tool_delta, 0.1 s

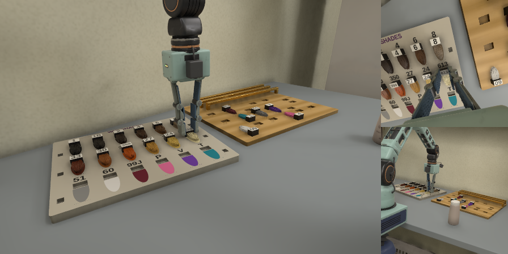R -14 233 548, -1 100 1, 89 0 45, 23. Base. Camera 275, -1 40 92, 100 4 0

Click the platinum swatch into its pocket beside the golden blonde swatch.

R500500500500500500513 B500500500
